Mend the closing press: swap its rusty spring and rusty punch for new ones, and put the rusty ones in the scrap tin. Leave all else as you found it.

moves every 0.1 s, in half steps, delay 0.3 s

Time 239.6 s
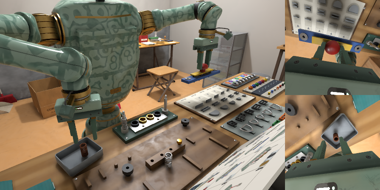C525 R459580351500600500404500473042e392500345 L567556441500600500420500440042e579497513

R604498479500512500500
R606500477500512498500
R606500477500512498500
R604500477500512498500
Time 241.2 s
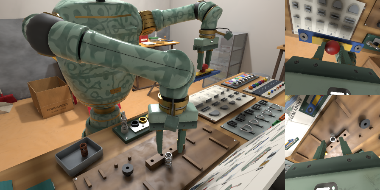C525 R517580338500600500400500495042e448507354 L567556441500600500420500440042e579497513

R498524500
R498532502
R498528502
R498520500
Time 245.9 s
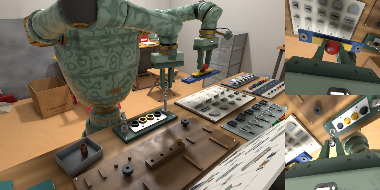C525 R523563406500600500404500472019e464493368 L567556441500600500420500440042e579497513

R498528500
R498538500
R498544502
R498544502
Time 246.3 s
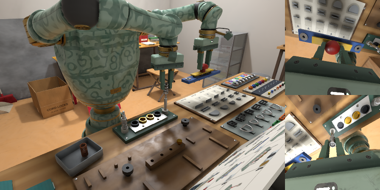C525 R523566407500600500404500472019e464495368 L567556441500600500420500440042e579497513

R498560502
R500560500
R499540504
R499526504
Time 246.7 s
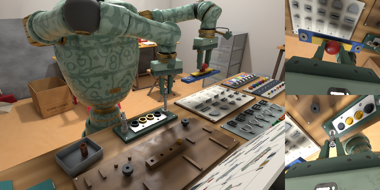C525 R522572407501600499404501472020e465498368 L567556442500600500420500440042e579497513

R499518504
hold
hold
hold
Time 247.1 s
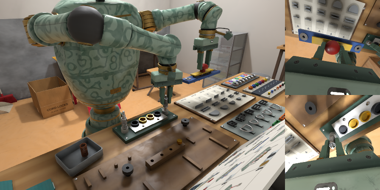C525 R523581406500600501404500472018e466505368 L567556441500600500420500440042e579497513

R498498502500500500500
hold
hold
hold
R498498500
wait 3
R498498500500500500516
hold
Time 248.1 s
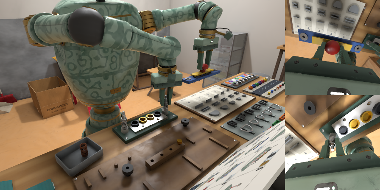C525 R523582406500600501404500472018e466505368 L567556441500600500420500440042e579497513

hold
R500500502
R500496502
R499486504
R497470505
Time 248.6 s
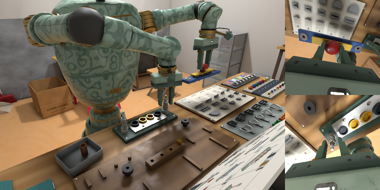C525 R523582406500600501404500472034e466505368 L567556441500600500420500440042e579497513

R498446500
R497432494498500500512 L496496499
R489440481 L487496492
R481458462500502500500 L471496480
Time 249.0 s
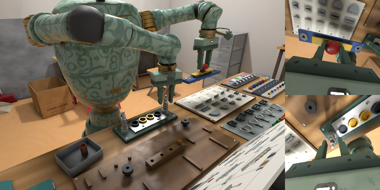C525 R523579407500600501404500472034e466503368 L567556441500600500420500440042e579497513

R471478437502504500500 L446494459
R462494418500506500500 L426494444
R459502407500506500500 L412494435
R457506407500506500500 L406496432
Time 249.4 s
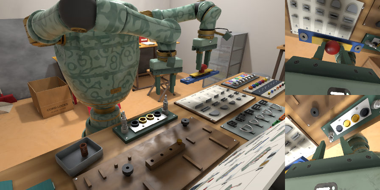C525 R521567403500600500404500473046e462495365 L565556439500600500420500440042e579496510

R457514407500508500500 L405496430
R457522407500508500500 L405496430
R456526405498508502500 L405494430
R457528407498506502500 L404494431
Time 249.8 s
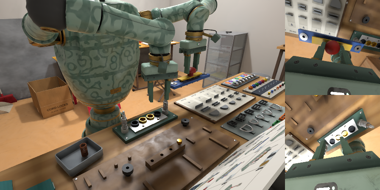C525 R513567384501600501403501477046e449494356 L548556427500600500420500440042e579490491

R457530407500506500500 L404496431
R459532407500508500500 L406496432
R459530407500508500500 L408496432
R459530409498506500500 L415496437
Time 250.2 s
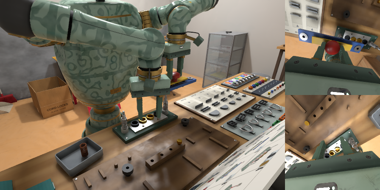C525 R503573362500600501402500482046e434498348 L526556410500600500420500440042e569484462

R460528415498506500500 L428498449
R465524426500506500500 L451502464
R477518449500504500500 L475512481
R488512469 L493518495
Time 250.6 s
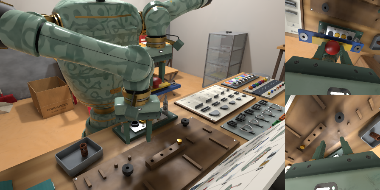C525 R495579345500600501401500487046e427501345 L509556398500600501420500440042e559482448

R494504489 L500512502
L500502502
hold
R500498500
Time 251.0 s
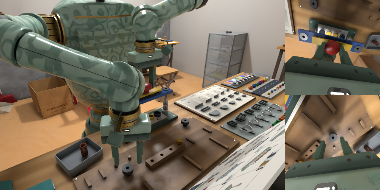C525 R489584332500600501401500490046e423504344 L502559393500600500420500440042e553484441

hold
hold
L500496500
L500500500
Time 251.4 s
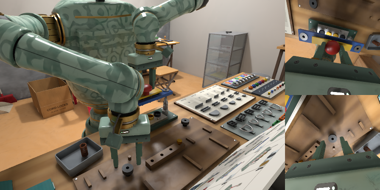C525 R489584332500600501401500490046e423504344 L502560393500600500420500440042e553485441

L500506500
L500512502
L500516502
L498518502
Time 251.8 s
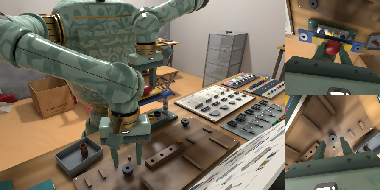C525 R489584332500600501401500490046e423504344 L502561393500600500420500440042e553485441

L498514502
L498510502
L500504502
hold
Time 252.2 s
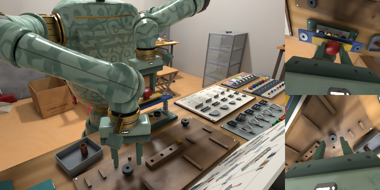C525 R489584332500600501401500490046e423504344 L502565393500600500420500440042e554488440

L500496500
hold
hold
L498500502
L498504502
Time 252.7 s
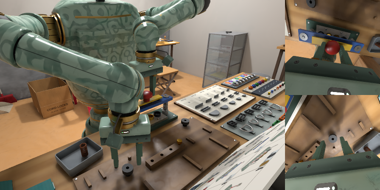C525 R489584332500600501401500490046e423504344 L502566393500600500420500440042e554489440

L500506500
L500508500500500500518
hold
hold
hold
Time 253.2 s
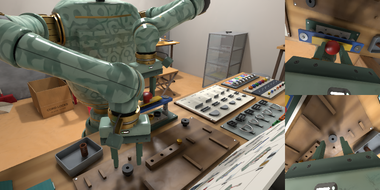C525 R489584332500600501401500490046e423504344 L502568393500600500420500440042e554490439

L498498502
L498490502
L500478502
L500462500
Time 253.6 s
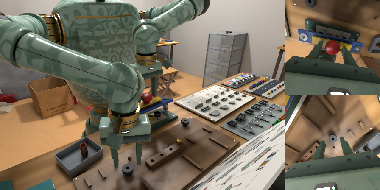C525 R489584332500600501401500490046e423504344 L502568393500600500420500440060e554490439

L504456499500500500486
L516464498
L532482496
L552502493
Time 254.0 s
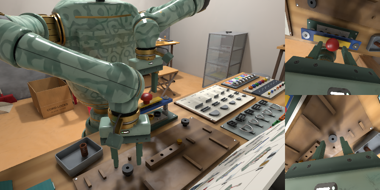C525 R489584332500600501401500490046e423504344 L502563393500600500420500440060e554487440

L569520490
L579540489
L585556488
L585568488
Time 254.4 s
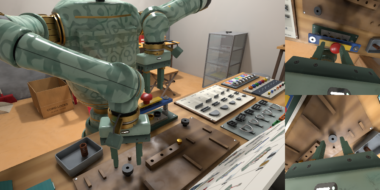C525 R489584332500600501401500490046e423504344 L511560391499600500420500440046e557486444

L579572489
L565568491500500498500
L550558493
L530542496
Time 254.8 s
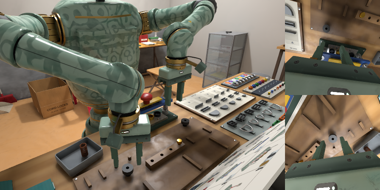C525 R489584332500600501401500490046e423504344 L528573389499600500420499440046e564496448

L514524498
L506510499
hold
hold
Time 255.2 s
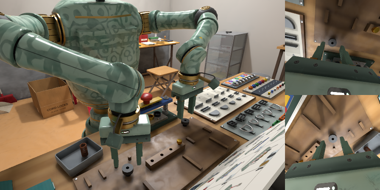C525 R489584332500600501401500490046e423504344 L538584387500600501420500440046e567505449

hold
R498500500 L496500501
R496504501 L496504501
R496514501 L496514503
R498522500 L498522502
R500526500 L500526500
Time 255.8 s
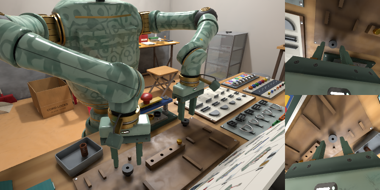C525 R489584332500600501401500490046e423504344 L538585387500600500420500440046e567506449

R500524500 L500526500
R498516502 L500516500
hold
hold
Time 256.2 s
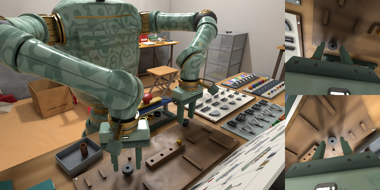C525 R489589332500600501401500490046e423507344 L538590387500600500420500440046e566510449

R500498502500500500460 L498498502500500500460
R500498500500500500460 L498498502500500500460
R500500500500500500462 L500498502500500500462
hold
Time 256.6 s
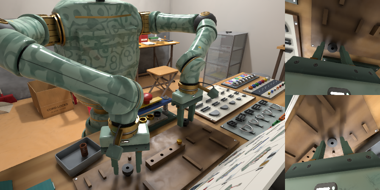C525 R489590332500600501401500490046e423508344 L538591387500600500420500440046e566510449

R500496502 L500498500
R500484502 L500488500
R500468502 L498474500
R499442504500498500500 L496452503
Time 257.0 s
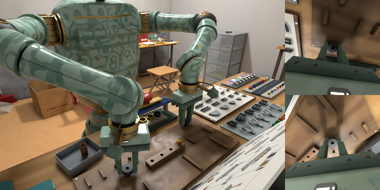C525 R489590332500600501401500490028e423508344 L538591387500600500420500440029e566510449

R496420513500494500500 L495432507500498500500
R494406531500482500500 L486418518500490500500
R493406549500472500500 L474414534500484500500
R492416560500466500500 L461418552500474500500
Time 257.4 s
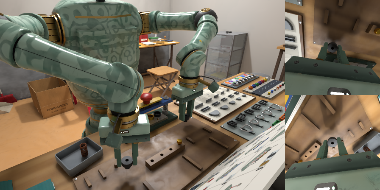C525 R489579333500600501401500488028e421501344 L537582388500600500420500440029e567504450

R491432564500464500500 L451426565500468500500
R491460564500464502500 L449444568502466502500
R491482564500464502500 L452468561502470502500
R493496564502462500500 L464496545502476502500
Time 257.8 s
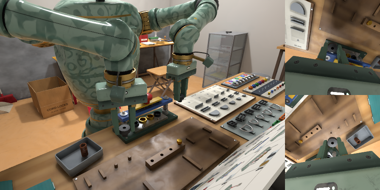C525 R487563343501600500405501469028e418493345 L531567395500600499429500429029e568494454

R493498564502462500500 L476516530502484500500
R493498564502464500500 L486524516
R493498564500464500500 L495524507500498500500
R491500564500464500500 L498514502
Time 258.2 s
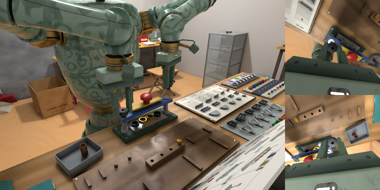C525 R486560358500600500419500442028e417488346 L522563407500600500445500416029e567483459

R490500562500464500500 L500504500
R493508553502468500500
R494516543502476500500
R495524525500486500500
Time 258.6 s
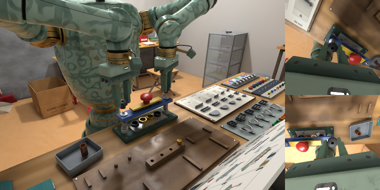C525 R484560370500600500435500424028e418487347 L522566408500600500446500416029e567485458

R499526510
R500518502
hold
hold
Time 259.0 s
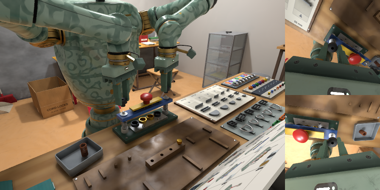C525 R483564377500600500447500415028e421487347 L522566408500600500446500416029e567485458

hold
R500500502 L500502500
R500504502 L500504500
R500510502 L498510500
R498514500 L498514502
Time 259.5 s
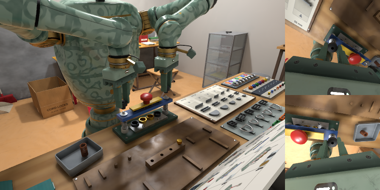C525 R484565377500600500447500415028e422489347 L522566408500600500446500416029e567485458

R498518500 L500518502
R498516500 L500516500
R500510502 L500510500
L500504500
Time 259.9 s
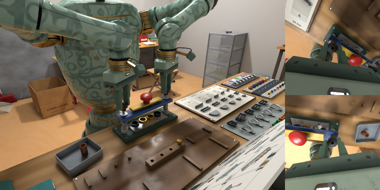C525 R484568377500600500447500415028e423490347 L522569408500600500446500416029e567486457

hold
hold
R502500500500544500500 L500502500500546500500
R502500500500588498500 L500502500500592500500
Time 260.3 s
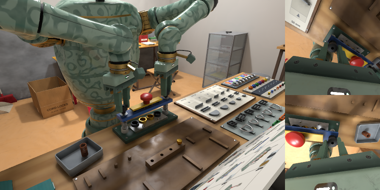C525 R483570377500600500446500416028e423491347 L522570408500600500446500416029e568488457

R502500500500608498500 L500502500500612500500
R502500500500610500500 L500502500500614500500
R502500500498610500500 L500502500500616500500e513546504
R502500500498610500500 L500502502500616500500
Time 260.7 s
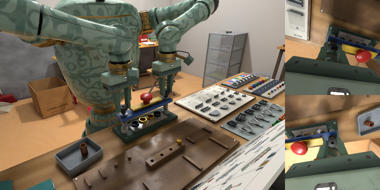C525 R483570377500600500413500451028e422494346 L522570408500600500412500453029e570493457

R502500500498610500500 L500502502500616500500
R502500500498610500500 L500502502500616498500
R500500500498610500500 L500502502500616498500
R500500500498608500500 L500502502500616498500
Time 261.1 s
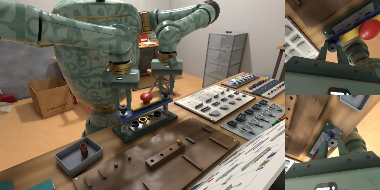C525 R483570377500600500404500528028e421498345 L522570408500600500406500534029e572501458

R500500500498608500500 L500502502500616498500
R502500500498610500500 L502502502500616498500
R502500500500610500500 L502502502500616498500e500542502
R502500500500610500500 L502502502500616498500
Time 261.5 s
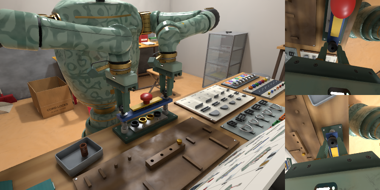C525 R483570377500600500452500588028e421502344 L522570408500600500462500592029e573508459

R500500500498608500500 L502502502500616498500
R500500500498608500500 L502502502500616498500
R500500500500610500500 L502502502500614498500
R502500500498610500500 L502504502500616498500
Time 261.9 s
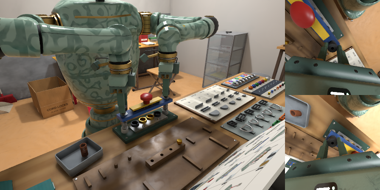C525 R483570377500600500530500596028e420507344 L522570408500600500543500590029e573515459

R502500502498608502500 L502504502500616498500e494544501
R502500502500608502500 L502504502500616498500
R502500502500608502500 L502504502500616498500
R502500502498610500500 L500504502500616498500
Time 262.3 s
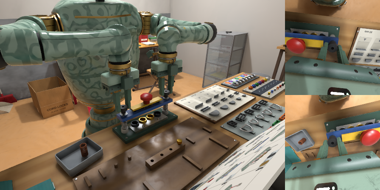C525 R483570377500600500589500546028e420513344 L522570408500600500595500530029e572523460

R502500502498610500500 L500504502500616498500e488542500
R502500502500608502500 L500504502500608498500
R502500502500608502500 L500504502500570500500
R502500502500602502500 L500504502500530500500
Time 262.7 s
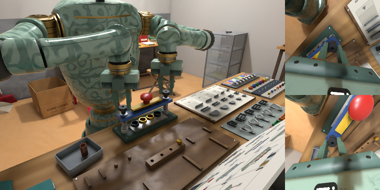C525 R483570377500600500595500468028e419519344 L522570408500600500586500450029e570530460

R502500502500574500500 L500504502500514500500
R502500502500540500511 L500504502500516500510
hold
hold
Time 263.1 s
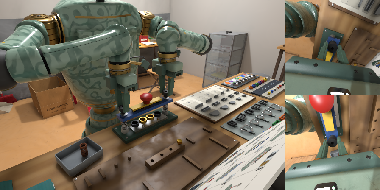C525 R483570377500600500557500418028e420524345 L522570408500600500566500425029e569533460

L500498500
hold
hold
hold
hold
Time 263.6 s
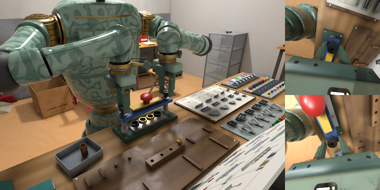C525 R484570377500600500548500412039e420525345 L522571408500600500561500421039e569534460

R500498500500454500500 L500498500500454500500
R500498500500408500500 L500498500500408500500e508472499
R500498500500388500500 L500498500500388500500
R498500500500386500500 L498498502500386500500
R498500500502386500500 L498498502500386500500
R498498502502386500500 L500498502500386500500e506468499
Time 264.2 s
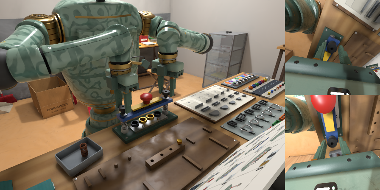C525 R484570377500600500580500440039e420521344 L522571408500600500588500453039e571529460

R500498502500386500500 L500498500498386500500
R500498502500386500500 L500498500498386500500
R498498500500386500500 L498500500500386500500
R498500500502386500500 L498500500500386500500
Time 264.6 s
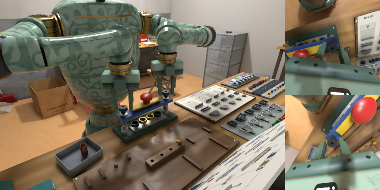C525 R484570377500600500600500508039e420516344 L522571408500600500597500524039e572523460

R498500500502386500500 L498498500500388500500
R500498500500386498500 L500498502500386500500
R500498502500386498500 L500498502500386500500e500470498
R498498500502386500500 L498498500500386500500
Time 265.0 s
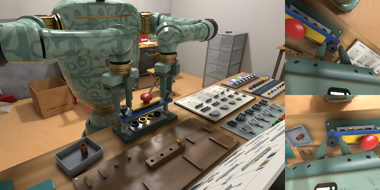C525 R483570377499600500561500579039e420509344 L522571408500600500547500588039e573516459

R498498500502386500500 L498498500498386502500
R500498500500388500500 L500498500498386502500
R500500502500386500500 L500498502500386500500
R500498502500386500500 L500498500500386500500
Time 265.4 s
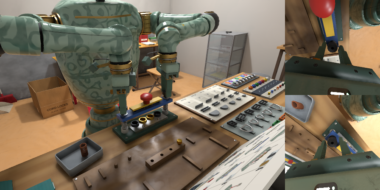C525 R483570377500600500472500596039e421503344 L522571408500600500457500591039e573507459

R498498500502386500500 L498498500500386500500
R500498500502386500500 L498498500500388502500
R500500500500386500500 L500498502500388502500
R498500500500386500500 L500498502500386500500
